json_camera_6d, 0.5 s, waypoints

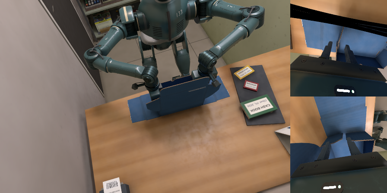R 54 20 1005, 16 56 81, -22 -78 59, 52. L 292 -58 989, 13 48 87, -97 23 2, 40. Base. Camera 971, -13 -48 -87
{"right": {"position": [0.054, 0.020, 1.005], "rotation": [-0.963, 0.271, -0.001, -0.220, -0.780, 0.586], "gripper": 0.052}, "left": {"position": [0.292, -0.058, 0.989], "rotation": [0.189, 0.848, -0.494, -0.974, 0.227, 0.018], "gripper": 0.040}, "base": [0.000, 0.000, 0.000]}

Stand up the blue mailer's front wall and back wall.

{"right": {"position": [0.054, 0.024, 1.013], "rotation": [-0.962, 0.273, -0.009, -0.231, -0.793, 0.564], "gripper": 0.053}, "left": {"position": [0.293, -0.045, 1.035], "rotation": [0.192, 0.848, -0.494, -0.973, 0.230, 0.017], "gripper": 0.040}, "base": [-0.001, 0.000, 0.000]}
